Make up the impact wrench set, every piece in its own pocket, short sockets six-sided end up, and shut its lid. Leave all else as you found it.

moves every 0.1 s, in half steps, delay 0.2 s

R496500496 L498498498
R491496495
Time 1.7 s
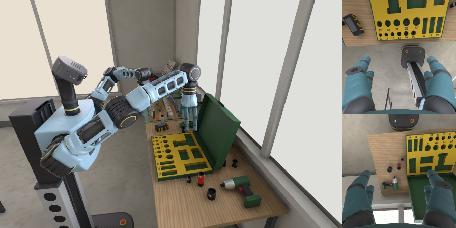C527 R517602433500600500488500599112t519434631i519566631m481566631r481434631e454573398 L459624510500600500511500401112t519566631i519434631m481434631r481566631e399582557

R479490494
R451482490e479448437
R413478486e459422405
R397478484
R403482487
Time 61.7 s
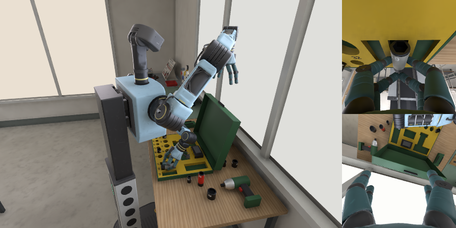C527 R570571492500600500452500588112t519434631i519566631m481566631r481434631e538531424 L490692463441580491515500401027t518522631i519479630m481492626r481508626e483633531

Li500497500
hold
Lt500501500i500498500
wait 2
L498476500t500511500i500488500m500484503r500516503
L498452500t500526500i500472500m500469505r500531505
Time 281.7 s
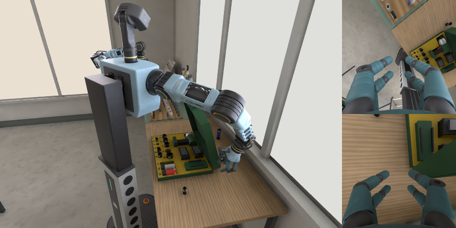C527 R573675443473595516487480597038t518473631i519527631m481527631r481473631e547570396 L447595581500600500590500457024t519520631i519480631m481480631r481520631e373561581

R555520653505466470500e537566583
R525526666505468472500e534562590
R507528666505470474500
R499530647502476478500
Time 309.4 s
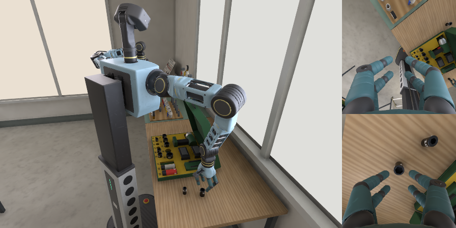C527 R540690421500600500436500576033t518476631i519525631m481525631r481475631e545564393 L447595581500600500590500457024t519520631i519480631m481480631r481520631e373561581

R498524500t500502499i500496499m500497499r500503499
Rt500505497i500490496m500493497r500506497
Rt500506497i500489495m500493497r500506497
Rt500509497i500487495m500491497r500509497
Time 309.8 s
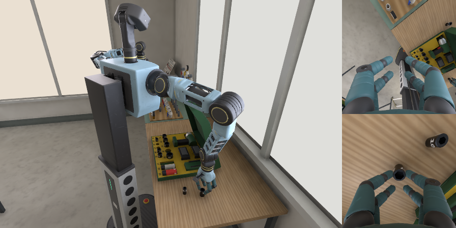C527 R540695421500600500435500576022t518481631i519519631m481516630r481485630e544569392 L447595581500600500590500457024t519520631i519480631m481480631r481520631e373561581

Rt500510498i500486496m500493498r500508498
Rt500511497i500485495m500494498r500506498
Ri500484494m500495498r500505498
Rt500512496i500482493m500495498r500505498
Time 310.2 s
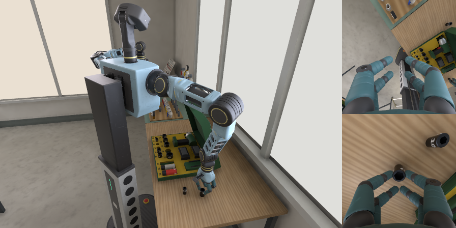C527 R540695421500600500435500576020t518482631i519519631m481507627r481493627e544569392 L447595581500600500590500457024t519520631i519480631m481480631r481520631e373561581

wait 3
R498474500
R498448500
R496422502500498498500
R489414507500494500500
R469424527500476500500
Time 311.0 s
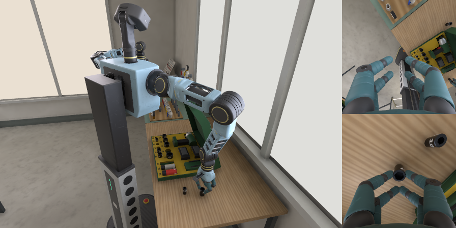C527 R540691421500600500435500576020t518482631i519519631m481507627r481494627e545563393 L447595581500600500590500457024t519520631i519480631m481480631r481520631e373561581

R442444550500456502500
R415466579498432504500
R394484599500416504500
R383496611499406506500
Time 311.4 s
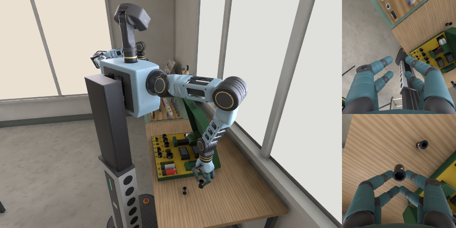C527 R536680425500600500425500567020t518482631i519519631m481507627r481494627e547556395 L447595581500600500590500457024t519520631i519480631m481480631r481520631e373561581

R380502619502404504500
R383504626502404504500
R388502632504406502500
R396498637506410501500
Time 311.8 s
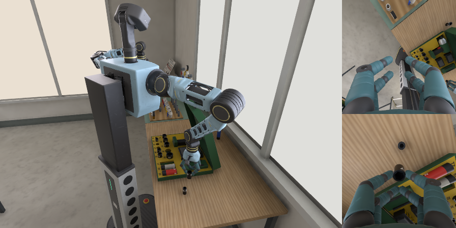C527 R518680442498600499403498525020t518482631i519519631m481507627r481494627e542576392 L447595581500600500590500457024t519520631i519480631m481480631r481520631e373561581

R401496644506414499500
R407494646506420497500
R410492651506424497500
R410490651506430497500
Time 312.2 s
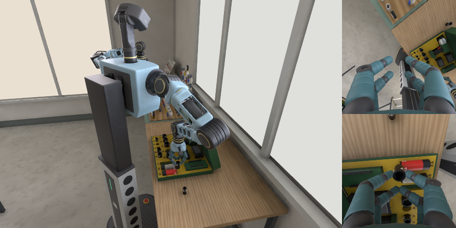C527 R503680463498600500403498478020t518482631i519519631m481507627r481494627e531604398 L447595581500600500590500457024t519520631i519480631m481480631r481520631e373561581

R410490651504434496500
R409490649502438496500
R409492647500444498500
R409494643498448498500
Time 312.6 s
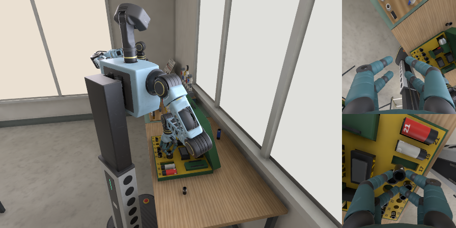C527 R490679486499600502417500444020t518482631i519519631m481507627r481494627e523623420 L447595581500600500590500457024t519520631i519480631m481480631r481520631e373561581

R412500633498452500500
R429510607498462500500
R449524573500474500500
R471540539
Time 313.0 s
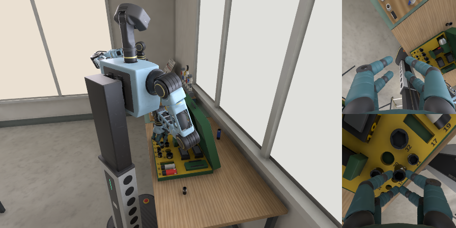C527 R476679508501600500436500423020t518482631i519519631m481507627r481494627e514629445 L446595581500600500590500457024t519520631i519480631m481480631r481520631e373561581

R488550517502494502500
R496542504
R500528498
hold
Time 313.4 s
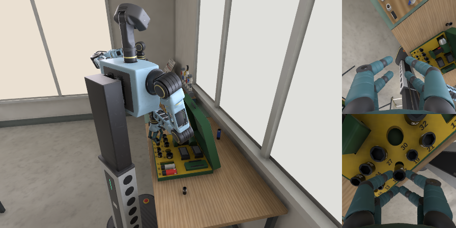C527 R471685515501600499443500418020t518482631i519519631m481507627r481494627e511629450 L446595581500600500590500457024t519520631i519480631m481480631r481520631e373561581

hold
hold
hold
hold
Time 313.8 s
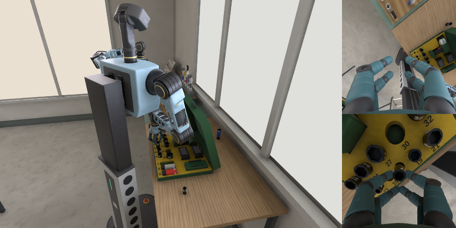C527 R471687515500600500443500418020t518482631i519519631m481507627r481494627e511629450 L446595581500600500590500457024t519520631i519480631m481480631r481520631e373561581

hold
R500498496
R502498496
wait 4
R500498496502500500500
R501500492504500502500
R501502492506500503500
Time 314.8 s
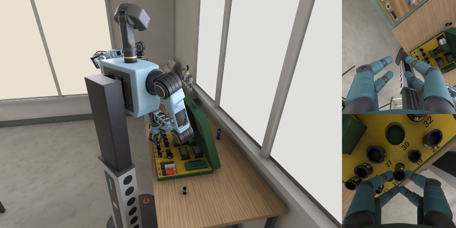C527 R472687515500600500443500418020t518482631i519519631m481507627r481494627e512629450 L446595581500600500590500457024t519520631i519480631m481480631r481520631e373561581

R501506492
R500508496
R500512496
R500512498
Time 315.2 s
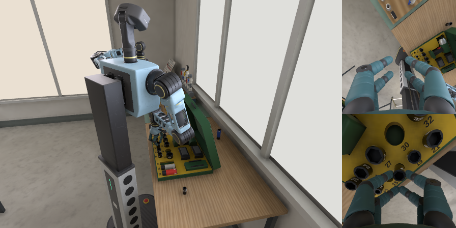C527 R472688514499600502443501418020t518482631i519519631m481507627r481494627e513629448 L446595581500600500590500457024t519520631i519480631m481480631r481520631e373561581

R500512498
R500512498
R500512496
R500512496
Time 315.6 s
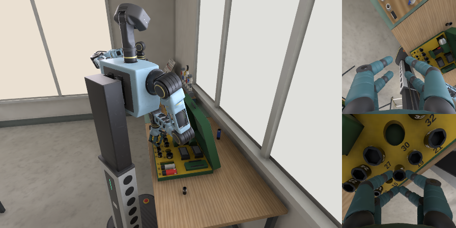C527 R472690514499600502443501418020t518482631i519519631m481507627r481494627e512629448 L446595581500600500590500457024t519520631i519480631m481480631r481520631e373561581

R500512498
R500510498
hold
hold
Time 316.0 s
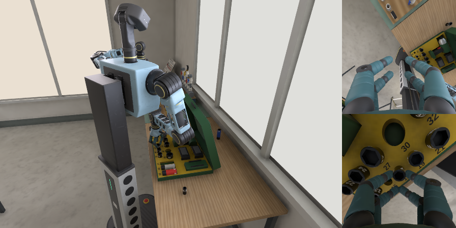C527 R472692514499600502443501418020t518482631i519519631m481507627r481494627e512629448 L446595581500600500590500457024t519520631i519480631m481480631r481520631e373561581

hold
hold
R500500498t500506498i500490497m500497499r500502499
Rt501500500i500501500m500499500r500499500
Rt500498500i500502500m500502500r500498500
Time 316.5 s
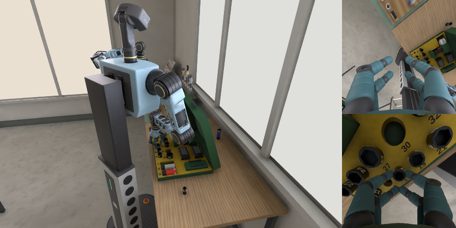C527 R472693514499600502443501418020t518482631i519519631m481507627r481494627e512629448 L446595581500600500590500457024t519520631i519480631m481480631r481520631e373561581

Rt500496500i500504500m500504500r500496500
Rt500496500m500505500r500496500
Rt500497500
Rt500499500i500500499m500508502r500491502
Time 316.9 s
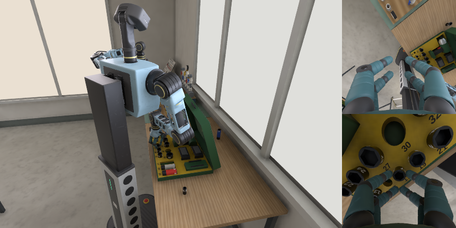C527 R472693514499600502443501418028t518479631i519523631m481510627r481491627e512629448 L446595581500600500590500457024t519520631i519480631m481480631r481520631e373561581

Ri500499500m500509503r500490503
Rm500509503r500490503
Rm500506502
Rm500504501r500496501
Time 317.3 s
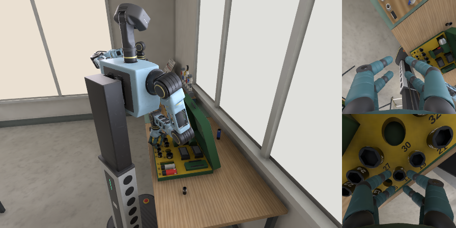C527 R472693514499600502443501418029t519477631i519523631m481519630r481481630e512629448 L446595581500600500590500457024t519520631i519480631m481480631r481520631e373561581

hold
Ri500501500
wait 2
R500474498t500488500i500512500m500513500r500487500
R502448498t500487501i500512500e502500498
R505426494t500489500
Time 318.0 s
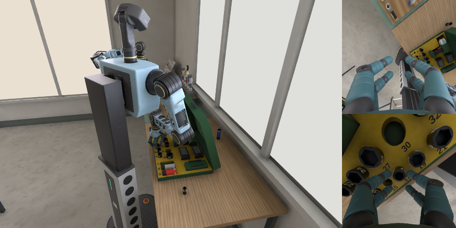C527 R472692514499600502443501418034t519475631i519525631m481524631r481475631e512629448 L446595581500600500590500457024t519520631i519480631m481480631r481520631e373561581

R508420483500498500500m500505500
R520430450500496502500
R534446413501494506500
R550468377503490510500i500501500
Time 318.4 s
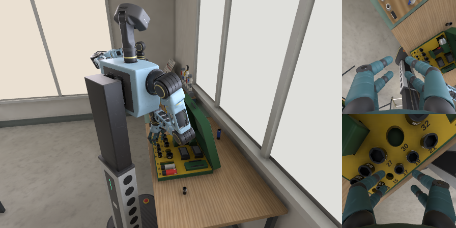C527 R473681513498600503444501417054t519464631i519535631m481535631r481465631e514629446 L446595581500600500590500457024t519520631i519480631m481480631r481520631e373561581

R561482352503488512500
R567492339505486513500
R569496333505486513500e584396330
R568498331505486513500
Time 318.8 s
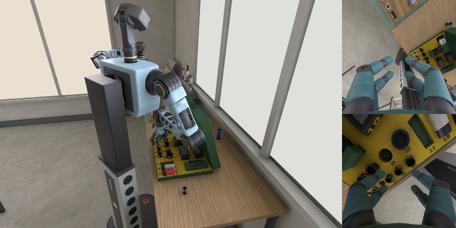C527 R481677493492600505448500415055t519464631i519535631m481535631r481465631e526623426 L447595581500600500590500457024t519520631i519480631m481480631r481520631e373561581

R568498329504486515500
R568498331504486515500
R568498331504486515500
R567498333505486513500
